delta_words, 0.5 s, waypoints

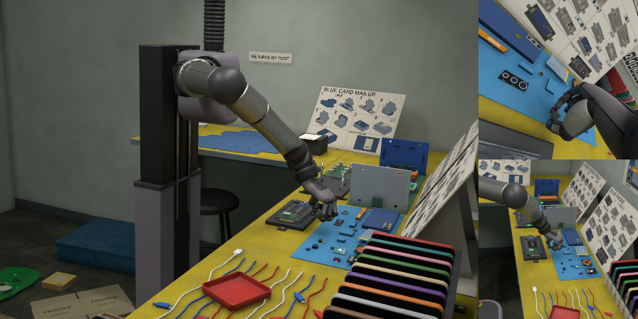R 239 484 1300, 0 100 1, 73 1 -69, 1, tips 15 28 90, 15 48 92, 5 37 56, -8 35 50. Base. Camera 515, 1 24 97, 100 -4 0

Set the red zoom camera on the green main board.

R left 37 up 1 away 50 cw 57 close 1t500503499i501497498m500500501r500500500 B500500500
